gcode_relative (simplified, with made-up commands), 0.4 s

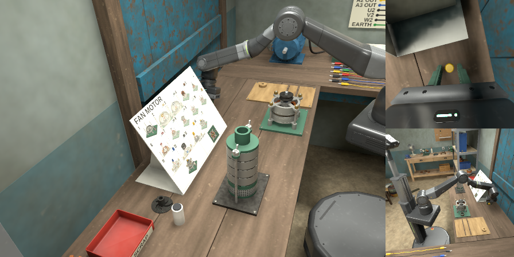R 714 341 18, -7 33 -94, 98 21 0, 36. Base. Camera -145 1156 726, 63 -54 -56, -69 -72 -9

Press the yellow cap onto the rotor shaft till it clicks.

G91 G1 X0.3 Y-0.7 Z3.4 A0.0 B0.0 C0.0 S0.0
